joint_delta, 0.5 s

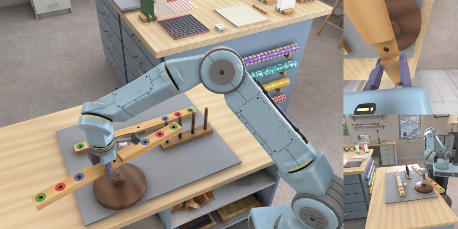R joints 43 43 40 86 -50 72 -49, 596 -190 143, 0 0 -100, -53 85 0, 36. Torso joints 497. Base. Camera 458 428 882, -6 -75 -66, -100 9 -1

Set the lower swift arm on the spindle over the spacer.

R497514490524497455530490 B500500500
